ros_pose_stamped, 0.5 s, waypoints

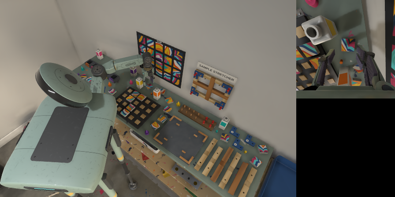R 695 -301 77, -1 0 -100, 59 -81 -1, 62. Base. Camera -377 -422 1162, 63 8 -77, 7 -100 -4
pose: {position: {x: 0.6951, y: -0.3011, z: 0.0767}, orientation: {x: -0.950, y: -0.312, z: 0.004, w: 0.003}}
gripper: {position: 0.0623}
base: {forward: 0.0000, left: 0.0000, turn_left: 0.000}

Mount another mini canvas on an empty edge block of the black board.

pose: {position: {x: 0.7049, y: -0.3050, z: 0.0424}, orientation: {x: -0.954, y: -0.300, z: 0.000, w: 0.000}}
